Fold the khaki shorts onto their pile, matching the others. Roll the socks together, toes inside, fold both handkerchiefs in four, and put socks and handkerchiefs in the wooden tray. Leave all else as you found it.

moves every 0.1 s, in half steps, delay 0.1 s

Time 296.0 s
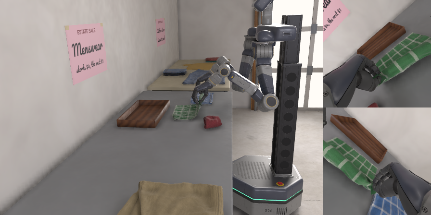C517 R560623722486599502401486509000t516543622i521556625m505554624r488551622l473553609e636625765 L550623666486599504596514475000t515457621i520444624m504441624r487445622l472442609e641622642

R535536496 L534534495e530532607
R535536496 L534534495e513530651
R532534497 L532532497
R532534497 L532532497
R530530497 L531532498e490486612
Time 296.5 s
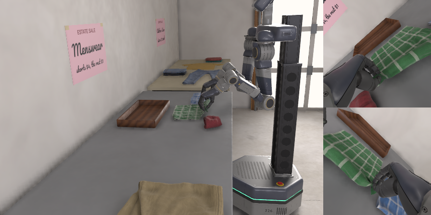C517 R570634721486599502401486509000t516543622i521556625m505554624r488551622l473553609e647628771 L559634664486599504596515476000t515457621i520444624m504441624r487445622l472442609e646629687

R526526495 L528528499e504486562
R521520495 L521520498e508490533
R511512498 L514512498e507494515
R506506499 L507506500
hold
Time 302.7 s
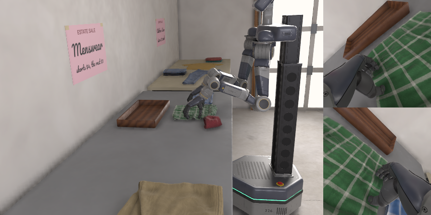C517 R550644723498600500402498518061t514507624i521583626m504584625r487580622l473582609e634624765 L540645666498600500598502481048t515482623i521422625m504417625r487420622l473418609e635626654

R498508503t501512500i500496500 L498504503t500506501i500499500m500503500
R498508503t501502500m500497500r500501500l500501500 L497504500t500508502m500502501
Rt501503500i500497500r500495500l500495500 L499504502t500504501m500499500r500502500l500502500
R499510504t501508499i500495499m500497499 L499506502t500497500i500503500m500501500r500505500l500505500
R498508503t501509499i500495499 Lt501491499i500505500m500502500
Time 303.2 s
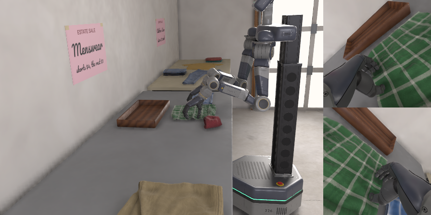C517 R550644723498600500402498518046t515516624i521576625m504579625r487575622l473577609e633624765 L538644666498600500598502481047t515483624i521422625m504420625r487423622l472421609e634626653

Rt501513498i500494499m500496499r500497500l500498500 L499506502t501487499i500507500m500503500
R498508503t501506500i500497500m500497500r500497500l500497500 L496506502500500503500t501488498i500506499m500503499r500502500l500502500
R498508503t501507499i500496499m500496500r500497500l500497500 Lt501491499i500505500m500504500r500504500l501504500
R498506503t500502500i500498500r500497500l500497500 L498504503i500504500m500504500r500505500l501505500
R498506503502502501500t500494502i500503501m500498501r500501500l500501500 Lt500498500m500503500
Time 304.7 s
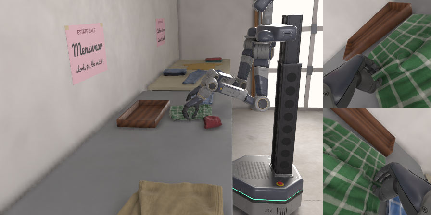C517 R547645724496600501402495518013t516538621i521563624m504568624r487566622l473568609e633623765 L536645667496600501598504482013t516462622i521437624m504432624r487435622l472433609e633626653

R500504503t500502500i500498500r500498500 L499502502t500497500i500503500m500503500r500503500l500503500
R499504502500500500500 L499502502r500503500l500503500
R499504502t500502500i500498500m500499500r500498500l500498500 L499502502500500500500t500497500i500502500m500502500r500503500l500503500
R500504503499500502500m500499500 L499502502502500501500i500502500m500502500r500503500l500503500
R498504503i500499500m500499500r500498500l500498500 L499502502t500497499i500502500m500502500
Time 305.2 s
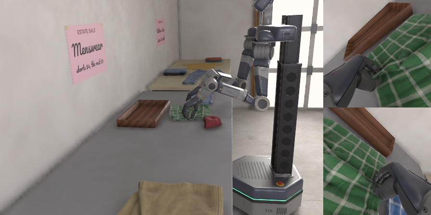C517 R546645724494600501402494518007t516541621i521560623m504566624r487563622l473565609e633623765 L535645667494600501598506481004t516458622i521442624m504437624r487440622l472438609e633626653

R498502503502500501500t500501500i500499500m500499500 L499502502499500502500i500502500m500502500r500502500l500502500
Rt500501500l500499500 L498502503499500502500t500497499i500502500m500502500r500502500l500502500
R499502502i500499500m500499500r500499500l500499500 Li500502500m500502500
R499502502500500503500t500501500 L499502502502500501500
R499502502m500499500r500499500l500499500 L499502502t500496499r500501500l500501500
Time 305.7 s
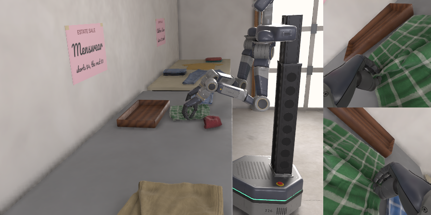C517 R545645724493600502402493518004t516542621i521558623m504564624r487561622l473563609e633623765 L534645667493600502598507482001t516457621i521444624m504439624r487442622l472440609e633626653

R499502502t500501500i500499500r500499500 L499502502499500502500i500502499m500501500
R499502502500500503500l500499500 L498502503499500502500r500501500l500501500
R499502502m500499500r500499500 L498502503500500503500t500496499m500501500r500501500
R499502502
R498502503t500501500l500499500 L499502502m500501500
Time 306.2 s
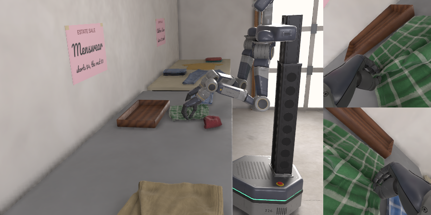C517 R544645724491600502402491518002t516543621i521558623m504563624r488560622l473562609e633624765 L533645667491600502598509482000t516456621i521443624m504440624r487443622l472441609e634626653

R498502503i500499500r500499500 L498502503i499504499l500501500
Lt500496499r500501500
R499502502m500499501 L499502502
Rt500501500 Lm500501500
Ri500498500r500499500l499499500 Li500505499
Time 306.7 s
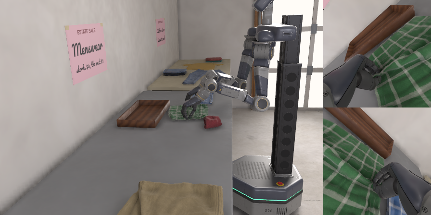C517 R544645725491600502402491518001t516543621i521557623m504562624r488559622l473561609e633623765 L532645667491600502598509482000t515456622i521442624m504441624r487444622l472442609e633626653

Rt500502500m500499500 L502502501l500501500
Rr500499500l500498500 Lr500501500
Rm500499500r500499500 Lt501495498
Rt500503499i499497499m500499500r500499500 Li500505498
Rm500499500r500499500l500499500
R502504501500500503500m500499500
R502502501501500508500 Lm500501500
R502500501502500514500
R500500503504500515500
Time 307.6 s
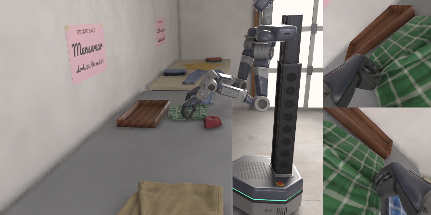C517 R543645725488599502402488518000t516544621i520557624m504560624r488557621l473558609e633624766 L532645667491600502598509482000t516456622i521443624m504442624r487445622l472443609e633626653

R499498502502500514500
R499498502502500511500t500498501i500499500r500501500l500502500
R497498500t500490503i501505501m500503501r500506500l500506500
R496496502501500506500t499486503i501507501m500505501r500508500l500507500
R496498502t500484503i500508501m500506501r500508500l500508500
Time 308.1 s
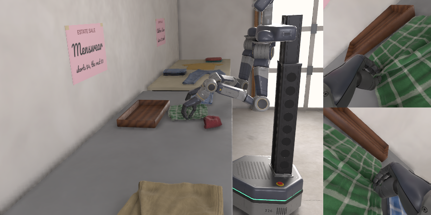C517 R542645725477597504404477518002t515542622i521558624m504560624r488559621l473561609e636625767 L532645667491600502598509482000t516456622i521443624m504442624r487445622l472443609e633626653

R498500503500500503500t499483502i500506501m500505501r500506500l500506500
R498502503t500484501i500504500m500504500r500504500l500505500
R496504502t500483501i500505500m500504500r500505500l500505500
R496504502t500484501i500504500m500504500r500504500
R496504502t500482500i500506500m500505500r500505500l500505500
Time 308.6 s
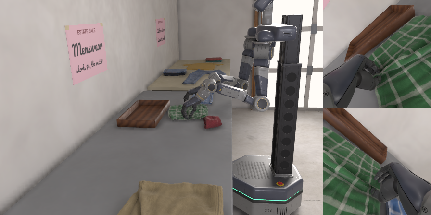C517 R540643725475597505405474517029t515525623i521569625m504569625r488570621l473572610e636625767 L532645667491600502598509482000t516456622i521443624m504442624r487445622l472443609e633626653

R495506504499500494500t500483500i500506500m500506500r500506500l500506500
R495508504499500492500t501483500i500506500m500506500r500506500l500506500
R495508504498500489500t501485500i500505500m500505500r500505500l500505500
R496510505499500487500
R496510505498500489500t501492500
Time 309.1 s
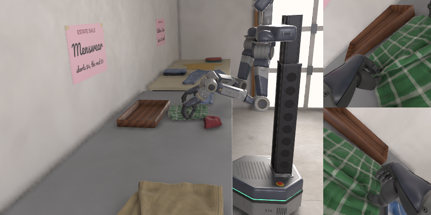C517 R538643725480598503404479517051t515511623i521577625m504577625r487577622l473579610e633624766 L532645667491600502598509482000t516456622i521443624m504442624r487445622l472443609e633626653

R499512504498502489500t500496501
R502512504498500489500t500499501
R502512501498500489500t500500501
R500512503499500487500t500501501
R500514503499500487500t499502501
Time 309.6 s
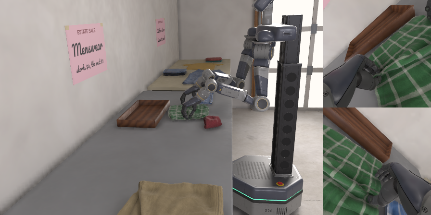C517 R537644725492600501402492518055t515508624i521578625m504578625r487579622l473581610e628621763 L532645667491600502598509482000t516456622i521443624m504442624r487445622l472443609e633626653

R502512504498500489500t500503500
Rt500505500
R502510504t500503500i500499500m500499500r500499500l500499500
Rt500505500
R499508504i500497500m500498500r500498500l500497500
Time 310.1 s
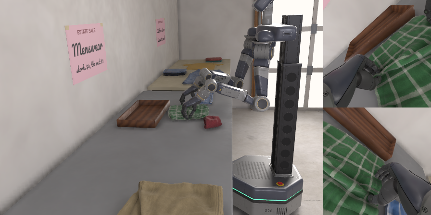C517 R537644725498600500402498518053t515509625i521578625m504578625r487578622l473580610e626620763 L532645667491600502598509482000t516456622i521443624m504442624r487445622l472443609e633626653

Rm500498500r500498500
R499508504t500506500i500497500m500497500r500497500l500497500
R499508504
R499508504t500506500i500498500m500497500r500497500l500498500
R499508504t500506500
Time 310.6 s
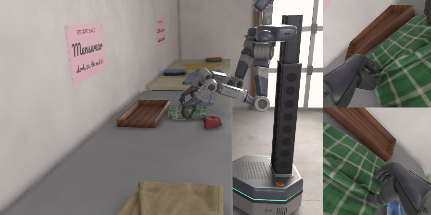C517 R537644726498600500402498518047t515512625i521574625m504574625r488575622l473577610e625620763 L532645667491600502598509482000t516456622i521443624m504442624r487445622l472443609e633626653

R499508504t500506500i500497500m500498500r500497500l500498500
R498508503t500506500
R498510503t500506500i500497500m500497500r500498500l500497500
R498510506t501507500m500498500
R498510506i500498500m500497500r500498500l500497500
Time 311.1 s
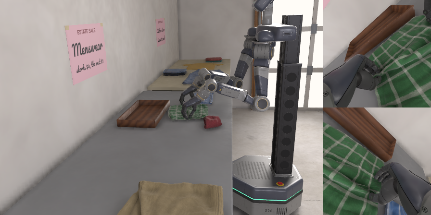C517 R536644726498600500402499518040t514515625i521570625m504571625r488571622l473573610e625619762 L532645667491600502598509482000t516456622i521443624m504442624r487445622l472443609e633626653

Rt501507500i500498500r500498500
R499510504t500507500i500497500m500497500r500497500l500497500
R499510504t500507500i500498500
R496510505t500507500i500498500m500498500r500497500l500497500
Rt501507499
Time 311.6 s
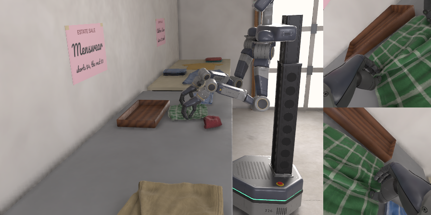C517 R535644726498600500402498518031t514521625i521567625m504567625r488568621l473570610e624619762 L532645667491600502598509482000t516456622i521443624m504442624r487445622l472443609e633626653

R499510504i500498500m500499500r500494500l500494500
R499510504t501509498i500496499m500497499r500494500l500494500
R499508504500502503500t501512497i500494498m500496499
R498508506t501512498i500494499
R499506504502500501500r500499500
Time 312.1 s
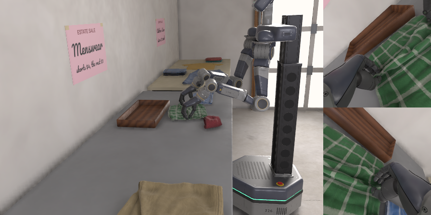C517 R534645726497600500402497518014t515533622i521561624m504563624r488561621l473563610e624619762 L532645667491600502598509482000t516456622i521443624m504442624r487445622l472443609e633626653

R500504503t501504499i500497500m500498500r500498500l500498500
R500504503t500503499i500497499m500497500r500497500l500497500
R498504503500500500500t500503499r500497500
Ri500498500m500498500l500498500
R500504503499500502500
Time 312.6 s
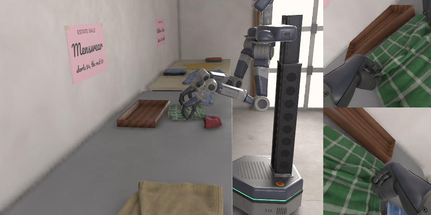C517 R533645727497600501402497518003t516540621i521556623m504558623r488557622l473560610e624619762 L532645667491600502598509482000t516456622i521443624m504442624r487445622l472443609e633626653

R500504503t500502500i500499500r500499500l500498500
R500504503502500501500i500499500m500499501r500498500
R498504503t500503500l500498500
R498504503i500498500m500499500r500498500
R498504503t500503499i500497500m500499500r500498500l500498500
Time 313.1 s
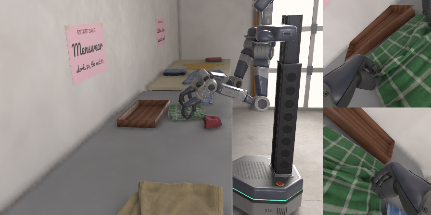C517 R532645727495600501402495518000t516541621i521555624m504556624r488555622l473557610e624619763 L532645667491600502598509482000t516456622i521443624m504442624r487445622l472443609e633626653

Rt500504499
R499504504m500498500l500498500
Ri500497499r500499500
Rt501505499r500498500
Rm500499500
Rl500499500
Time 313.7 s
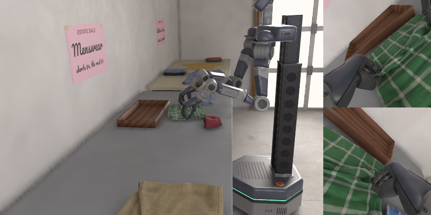C517 R532645727495600501402495518000t516541622i521554624m504555624r488552622l473555610e623618763 L532645667491600502598509482000t516456622i521443624m504442624r487445622l472443609e633626653

Rt500505498i499496499m500498500
Rr500499500
Rl500499500
hold
R503504502500500500500i500496499
R503504502501500508500
R506502502503500517500t501505499
R507500500503500517500t500501500i500499499m500501500r500503500l500502500
R507500500504500515500t500494502i500505501m500505501r500508500l499508500
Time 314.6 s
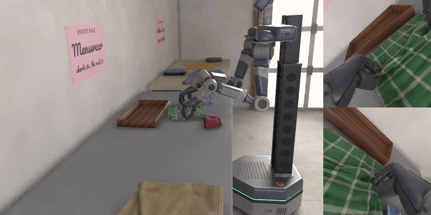C517 R532645727487599502402487518000t515542622i521554625m504554624r488551622l473553610e627621764 L532645667491600502598509482000t516456622i521443624m504442624r487445622l472443609e633626653

R507498500502500514500t500491502i500507501m500507501r500509500l498510500
R507496500502500511500t500488503i500509501m500508501r500510500l499510500
R509498502503500510500t499487502m500506500r500507500l501507500
R510500500501500508500t499487501i500504500m500504500r500505500l501505500
R513500499501500508500t499487501i500504500m500504500r500504500l501504500
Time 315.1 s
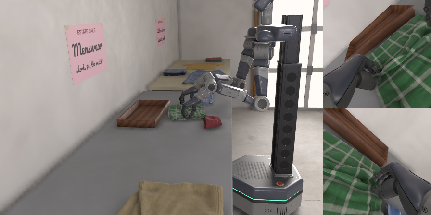C517 R533643727475597505405475517016t515532624i521563626m504563625r488564621l472566610e631623766 L532645667491600502598509482000t516456622i521443624m504442624r487445622l472443609e633626653

R516502499501500506500t500487501i500504500m500504500r500504500l500504500
R517502497500500503500t500487501i500504500m500504500r500504500l500504500
R518502499500500503500t500487500i500505500m500505500r500505500l500505500
R517504500t500488500
R517504500t500488500i500504500m500504500r500504500l500504500
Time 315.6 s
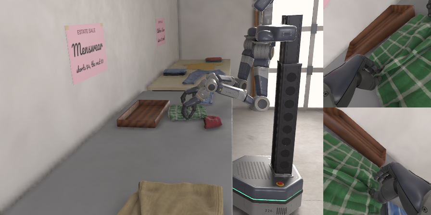C517 R536642726471595505406470517034t515521624i521570626m504570625r488570621l473573610e635625767 L532645667491600502598509482000t516456622i521443624m504442624r487445622l472443609e633626653

R518504499r500503500
R518506499500500497500t500490500i500503500m500503500r500503500l500503500
R518506499501500496500r500502500
R518506499i500502500m500502500r500502500l500502500
R518506499t500493501
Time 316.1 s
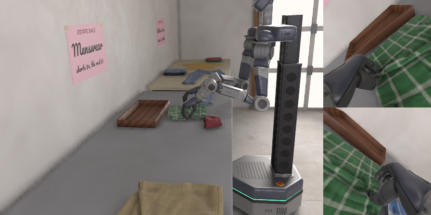C517 R540642725472596505406472517044t515515623i521574626m504574625r488575621l473577610e636625768 L532645667491600502598509482000t516456622i521443624m504442624r487445622l472443609e633626653

R520506497500500497500t500494501i500501500m500501500r500501500
R521506498t500495501
R521506498i500501500m500501500r500501500l500501500
R521506498500500497500t500496501
R518506499501500496500
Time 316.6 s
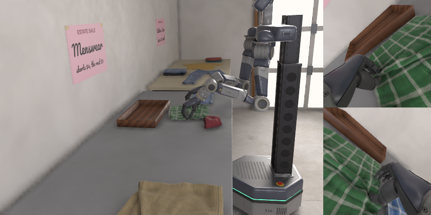C517 R544642724473596505405473517046t515515624i521576626m504576625r487576621l473578610e639626768 L532645667491600502598509482000t516456622i521443624m504442624r487445622l472443609e633626653

R513506499501500496500t500496501
R507506500501500496500t499497501
R504504501499500494500
R503502502499500492500
R499498504498502489500
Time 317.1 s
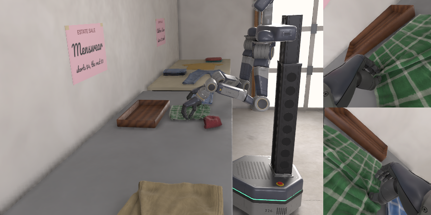C517 R547642724477597504404477517045t515516625i521576626m504576625r487577621l473579610e639626768 L532645667491600502598509482000t516456622i521443624m504442624r487445622l472443609e633626653

R495492504498502489500t500498500
R493488502498500486500t500502499
R496488502497500488500t500504499
R499492502498500493500
Rt500502500
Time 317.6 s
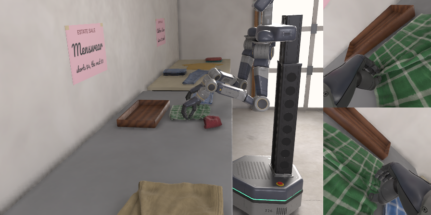C517 R546641724489599502402488518046t515515625i521576626m504576625r487577621l473579610e634624765 L532645667491600502598509482000t516456622i521443624m504442624r487445622l472443609e633626653

hold
hold
R494502501499500494500t500502500i500498500m500499500r500499500l500499500
R488506503497500490500t500501500i500499500r500498500l500498500
R486508505497500490500t501505499i500497499m500498499
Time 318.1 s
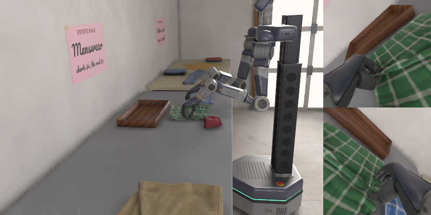C517 R545641724493600502402492518042t515518625i521575626m504576625r487576621l473578610e632623765 L532645667491600502598509482000t516456622i521443624m504442624r487445622l472443609e633626653

R489512504498500489500t500501500i500499500m500499500
R492512504499500492500m500499500r500499500
R496514502498500493500t500499500
R499512502499500494500
R499508502
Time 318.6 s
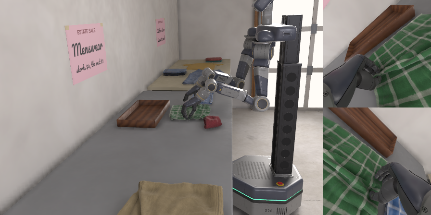C517 R543644725501600500402501518039t515520624i521573625m504574625r488574621l473577610e628621763 L532645667491600502598509482000t516456622i521443624m504442624r487445622l472443609e633626653

hold
Ri501500500r500498500l500498500
Rt500505499i500498500m500499500r500494500l500494500
R500508503t501510499i500496500m500498500
Rt501513498i500494499m500497500
R500508503t501510498i500494499m500497500r500497500l500497499
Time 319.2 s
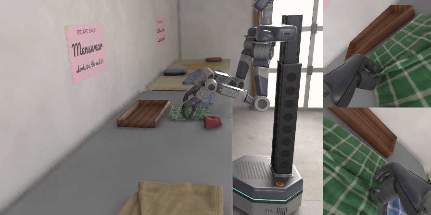C517 R542644725501600500402501518032t515524624i521571625m504572625r488569622l473572610e628621763 L532645667491600502598509482000t516456622i521443624m504442624r487445622l472443609e633626653

Rt500507498i500494499m500496499r500497500l500496500
R502508501t500505499i500495500m500497500r500496500l500496500
R502506501m500498500
R500506503t500503500i500497500m500498500r500498500l500498500
R500506503t500503500i500497500m500497500r500497500l500497500
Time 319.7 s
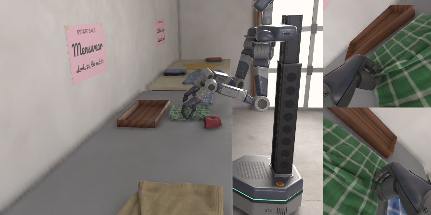C517 R541645725501600500402501518014t516536621i520563624m504567624r488565621l473567609e627621763 L532645667491600502598509482000t516456622i521443624m504442624r487445622l472443609e633626653

R500506503i500497500
R500506503t500503499m500498500r500497500l500497500
Rt500501500i500498500m500498500r500497500l500497500
R502506501t499498501i500500501m500499501
Rt499496502i500501501
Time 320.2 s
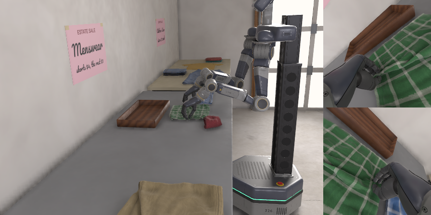C517 R540645725501600500402501518007t516540621i521559624m504563624r488560622l473562609e627620763 L532645667491600502598509482000t516456622i521443624m504442624r487445622l472443609e633626653

Rt499496502r500498500l500498500
hold
Rt500498501r500498500l500498500
Rt500497501r500499500l500499500
R507506500500500500500t500495501i501505501m500502501r500503500l500503500
R510506500t499491501i501509501m500505501r500510500l500508500
R510508500t499489501i500510501m500507501r500510500l500508500
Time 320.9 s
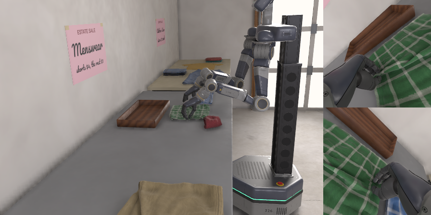C517 R541645725501600500402501518013t515534624i521560625m504563625r488559621l473561609e627620763 L532645667491600502598509482000t516456622i521443624m504442624r487445622l472443609e633626653

R509508502t500491501i500508501r500509500l500509500
R509508502t500490501i500509501m499508501r500506500l500508500
R509508502t500490500i500509500m499508500r500505500l500507500
R509508502t500489500i500511500m499509500r500504500l500505500
R509508502t500490499i500510500m500508500r500505500l500504500
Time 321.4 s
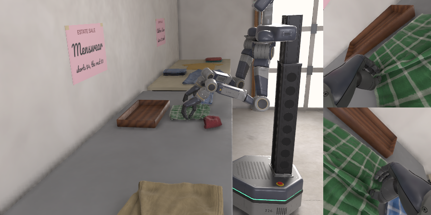C517 R542644725501600500402501518036t515521624i521572625m504573625r488572622l473574610e628621763 L532645667491600502598509482000t516456622i521443624m504442624r487445622l472443609e633626653

R509508502t500492500i500508501m500507501l500503500
R507508500t500494500i500509501m500507501r500504500l500504500
R507508500t500500501m500506501r500503500
R509508502i501509500m500507501r500504500l500504500
R509508502t500502500m501505501
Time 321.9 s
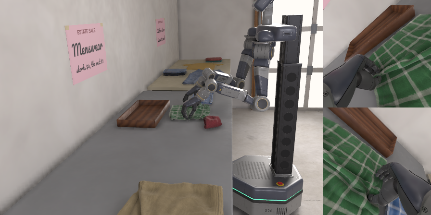C517 R543644725500600500402500518054t515512624i521581625m504581625r487578622l473580610e629621763 L532645667491600502598509482000t516456622i521443624m504442624r487445622l472443609e633626653

R509508502t500498500i501507500m501506501r500504500l500504500
R509508502
R507508500t500497500i500498500
Rt500503500i499499500m500501501r500499500l500499500
Rt500509499i499496500m500498500
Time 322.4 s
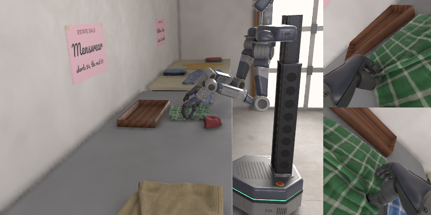C517 R544644725500600500402500519059t515512624i522587625m504585625r487582622l473585610e629622764 L532645667491600502598509482000t516456622i521443624m504442624r487445622l472443609e633626653

Rt501513499i499495500m500496500
Rt501512499i500494500r500499500l500499500
R506508502t500506499m500496500r500497500l500497500
Rt500501500i500496500m500496500r500496500l500496500
Ri500496500r500496500l500496500
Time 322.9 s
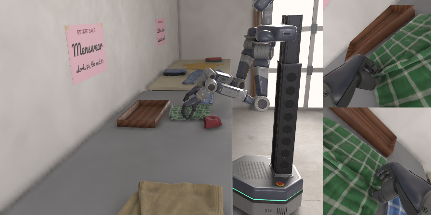C517 R544644724500600500402500518042t516526623i521583625m504581625r487579622l473581610e629622764 L532645667491600502598509482000t516456622i521443624m504442624r487445622l472443609e633626653

Rt500498501i500497500r500497500
R504508501501500498500m500498500r500497500l500498500
R506508502502500501500t500498500
R507508500500500503500l500499500
R504508501t500495501m500501501r500501500l500501500
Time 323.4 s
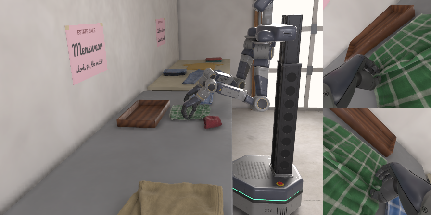C517 R545644724499600500402499519039t516525623i521581625m504577625r488575622l473577610e630622764 L532645667491600502598509482000t516456622i521443624m504442624r487445622l472443609e633626653

R502508501t500491501i500499500r500504500l500503500
R500508503t500489501m500502500r500505500l500504500
R500508503t500491501i500497500m499500500r500502500l500502500
R500508503t500492501
R500508503t500497501i500497500m500498500r500498500l500498500
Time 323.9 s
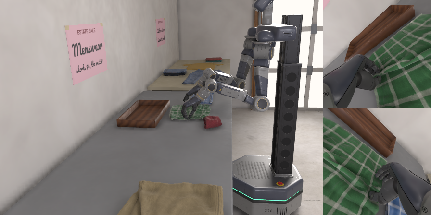C517 R544644725499600500402499519045t515519624i521578625m504578625r488578622l473581610e630622764 L532645667491600502598509482000t516456622i521443624m504442624r487445622l472443609e633626653

R500508503t500504500r500495500l500495500
R500508503t500510499i500497500m500498500
R500508503502500501500t501514498i500495499m500497499l500497500
R499508504t501513498i500494499m500497499r500497500l500497500
R498508503t501509499i500495500m500496500r500496500l500496500
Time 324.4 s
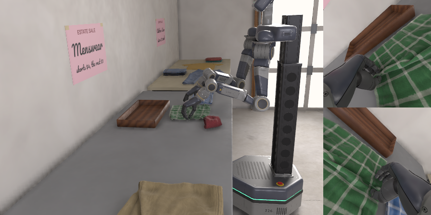C517 R543645725499600500402499519031t515528623i521573625m504575624r488574622l473576610e629622764 L532645667491600502598509482000t516456622i521443624m504442624r487445622l472443609e633626653

Ri500496500r500496500
R500506503t500503500i500496500m500497500r500497500l500497500
Rt499500500m500497500r500496500l500496500
Rt499498501i500499500
Rt499496501r500497500l500497500
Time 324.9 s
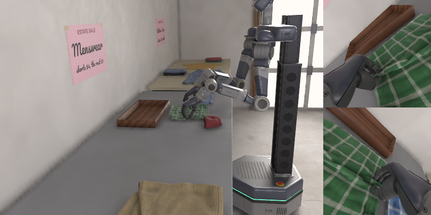C517 R542645725498600500402498519020t516534622i521569625m504570624r488568622l473570610e629622764 L532645667491600502598509482000t516456622i521443624m504442624r487445622l472443609e633626653

hold
Rt499495502m500500501l500498500
Ri500501501r500499500
Rt500495501
R504506501502500501500t500493501m500501500r500502500l500502500
Rt500493501m500500501r500504500l500504500
R503506502t500493501m500499500r500504500
